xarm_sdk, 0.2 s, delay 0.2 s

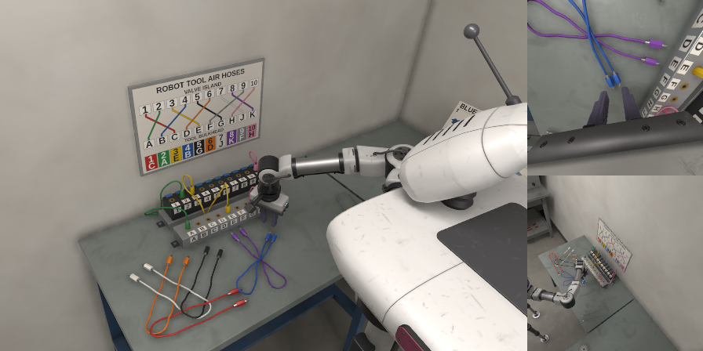R 719 4 94, 8 -12 -99, 83 56 0, 24. Base. Camera -142 542 1025, 69 -41 -60, -47 -88 6
arm.set_servo_cartesian([719.3, 3.6, 94.1, -180.0, 8.3, 123.9])
arm.set_gripper_position(187)
base.move(0.0, 0.0, 0.0)

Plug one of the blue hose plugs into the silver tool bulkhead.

arm.set_servo_cartesian([707.2, -6.6, 81.6, -180.1, 12.3, 131.7])
base.move(0.1, -0.1, 0.0)
